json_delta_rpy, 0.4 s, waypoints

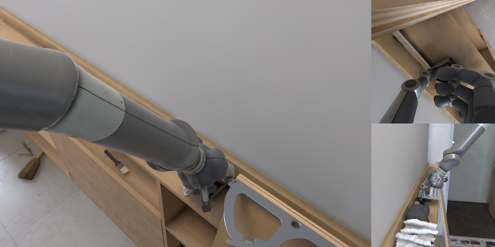R 155 662 36, 3 53 -85, -62 -65 -43, 0, tips 0 -1 177, 30 14 132, 0 15 132, -30 14 132. Camera 433 315 683, -54 45 -71, 64 77 0

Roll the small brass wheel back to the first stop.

{"arm": {"position": {"x": -3.3, "y": 0.9, "z": 6.2}, "rotation": {"roll": -1.8, "pitch": 0.2, "yaw": -0.1}, "thumb": {"thumb_x": 0.0, "thumb_y": 10.9, "thumb_z": -5.5}, "index": {"index_x": 0.0, "index_y": -0.4, "index_z": -0.3}, "middle": {"middle_x": 0.0, "middle_y": -0.2, "middle_z": -0.2}, "ring": {"ring_x": 0.0, "ring_y": -0.3, "ring_z": 0.8}}}
